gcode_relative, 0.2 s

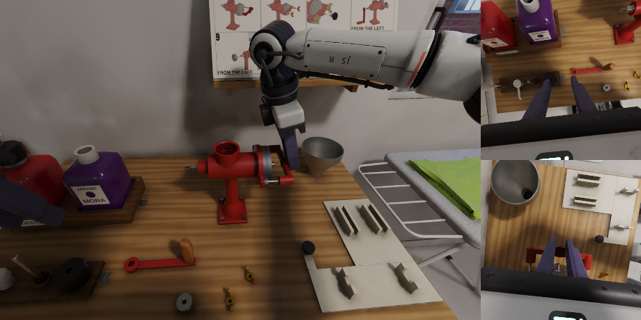R 539 -172 168, 2 -28 -96, -100 3 -3, 20. L 369 267 230, 34 0 -94, 0 -100 0, 44. Base. Head -6 38. Camera 156 -9 479, 79 -8 -61, -10 -100 0

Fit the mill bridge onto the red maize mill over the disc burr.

T1 G91 G1 X0.2 Y11.3 Z0.1 A0.0 B0.0 C0.0 S0.0
